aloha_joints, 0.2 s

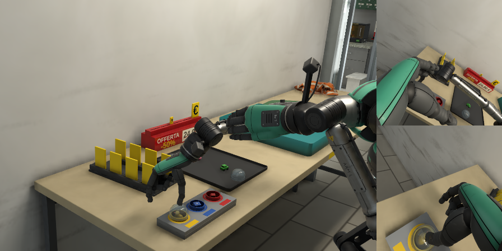R joints 90 7 -77 50 50 -65 60, 718 -4 925, 3 16 -99, 98 -18 0, 44, tips 15 6 124, 15 87 125, 6 44 74, -10 40 66, -22 39 60. L joints 59 36 -13 110 83 -77 65, 512 88 1190, -13 -89 -43, -99 11 5, 96, tips 15 12 123, 21 -106 124, 4 -106 125, -13 -107 122, -28 -104 102. Torso joints 222. Base. Camera 748 994 1480, -8 -94 -32, -100 7 5
[1.038, 0.633, -0.228, 1.921, 1.446, -1.350, 1.139, 1.00, 0.015, 0.012, 0.123, 0.021, -0.106, 0.124, 0.004, -0.106, 0.125, -0.013, -0.107, 0.122, -0.028, -0.104, 0.102, 1.574, 0.120, -1.346, 0.875, 0.874, -1.141, 1.055, 0.46, 0.015, 0.006, 0.124, 0.015, 0.087, 0.125, 0.006, 0.044, 0.074, -0.010, 0.040, 0.066, -0.022, 0.039, 0.060, 0.222, 0.000, 0.000, 0.000]

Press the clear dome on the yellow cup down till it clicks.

[1.040, 0.632, -0.230, 1.916, 1.446, -1.350, 1.136, 1.00, 0.015, 0.012, 0.123, 0.021, -0.106, 0.124, 0.004, -0.106, 0.125, -0.013, -0.107, 0.122, -0.028, -0.104, 0.102, 1.566, 0.113, -1.357, 0.858, 0.875, -1.123, 1.056, 0.46, 0.015, 0.007, 0.124, 0.015, 0.087, 0.125, 0.006, 0.044, 0.074, -0.010, 0.040, 0.066, -0.021, 0.038, 0.059, 0.222, 0.000, 0.000, 0.000]
